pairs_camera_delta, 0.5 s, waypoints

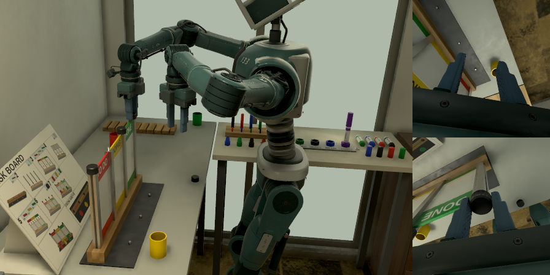R -255 -79 1470, -3 93 37, 29 -35 89, 29. L -86 -35 1274, -3 93 37, 72 28 -64, 44. Base. Camera 763, 3 -93 -37

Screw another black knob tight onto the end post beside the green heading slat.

R: position x=+0 y=+0 z=+0 rotation rx=-0.2 ry=+7.0 rz=+2.8 grip=-8 | L: position x=+0 y=+0 z=+0 | base forward=+0 left=+0 turn_left=+0.0
